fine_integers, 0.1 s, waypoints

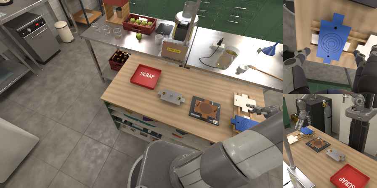R 464 -448 967, -1 1 -100, 100 5 -1, 142, tips 0 -76 176, 30 125 157, 0 90 178, -30 122 159. Base. Camera 8 174 1729, 53 14 -83, 26 -97 0
46409,-44832,96688,-21583,-22707,15,14221,0,-7570,17579,3034,12459,15707,0,8981,17806,-3035,12199,15947,0,0,0

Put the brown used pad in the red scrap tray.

46709,-40553,100039,-24423,-19597,-40,13747,0,-7131,17586,3034,12499,15720,0,8957,17890,-3034,12490,15669,1,0,-2
